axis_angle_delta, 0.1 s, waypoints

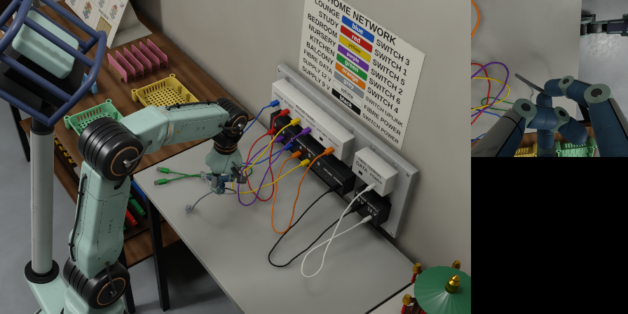R 364 70 203, -7 4 -100, -82 56 8, 14, tips 0 28 102, 8 -2 141, -8 -2 141. Base. Camera -269 -919 1465, 40 59 -70, 83 -56 1

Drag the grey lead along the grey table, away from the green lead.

position: 0.5 -2.8 -3.0; rotation: -0.28 0.21 -0.94 1.3; gripper: 1.4; thumb: 0.0 0.0 0.0; index: -1.5 -0.2 -0.8; middle: 1.6 -0.2 -0.8
base: 0.0 0.0 0.0
